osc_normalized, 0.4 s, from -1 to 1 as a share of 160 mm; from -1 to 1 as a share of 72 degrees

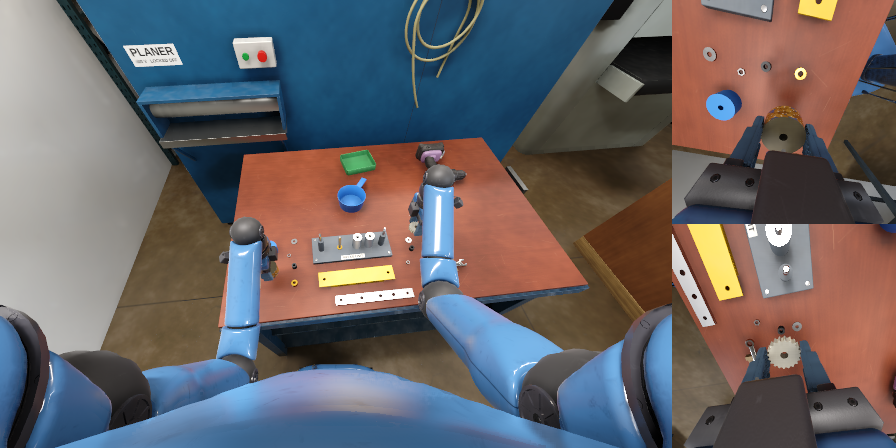R 579 -275 148, 0 0 -100, 99 11 0, 44. L 440 216 114, 3 -1 -100, -99 -11 -3, 55. Base. Head 0 55. Camera 100 1 846, 57 0 -82, 0 -100 0

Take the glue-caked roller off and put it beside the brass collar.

[0.000, 0.000, 0.000, 0.000, 0.000, 0.000, 0.27, -0.003, 0.000, -0.418, 0.006, 0.010, -0.002, 0.03, 0.000, 0.000, 0.000, 0.000, 0.000]
